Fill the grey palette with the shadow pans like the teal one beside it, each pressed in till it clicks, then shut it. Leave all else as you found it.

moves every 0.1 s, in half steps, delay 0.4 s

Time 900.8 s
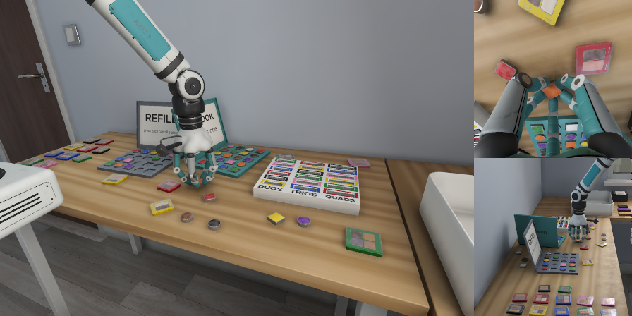C523 R467578403500600500503500600027t500477646i519494646m512517646r488518646l479494647e409442363

R409500567500516502500
R412500572502516502500
R417500577502518502500
R420498583500518502500
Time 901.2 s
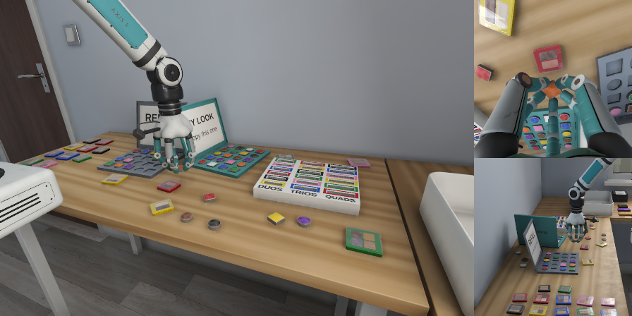C523 R450574414501600499513501599027t500477646i519494646m512517646r488518646l479494647e399439363

R427498588500516502500
R432500589502516502500
R439508583502516502500
R445516574502512502500
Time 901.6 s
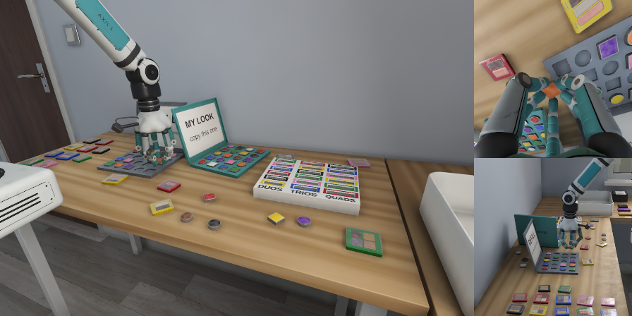C523 R431574431500600499526501597027t500477646i519494646m512517646r488518646l479494647e394439369

R463522552500508500500
R481522528i494501497m498495498r501495498l507502496
R494514509
R500504500502500502500
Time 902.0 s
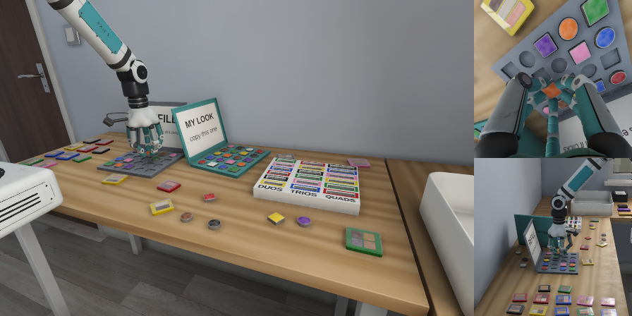C523 R418575449500600500536500593027t500477646i519494646m512517646r488518646l479494647e391443379

hold
R502498498
hold
hold
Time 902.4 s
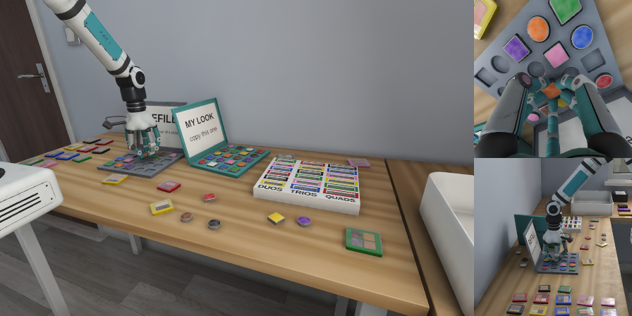C523 R415579453500600499538501593027t500477646i519494646m512517646r488517646l479494646e391446384

R502498498
hold
R502498498
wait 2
R502502498t500503499i497500499m499497499r500497499l503501499
R504504497t500499500i499500500m500499500r500499500l501500500
R502504498i501500500m500501500r500501500l499500500
Rm501501500r499501500
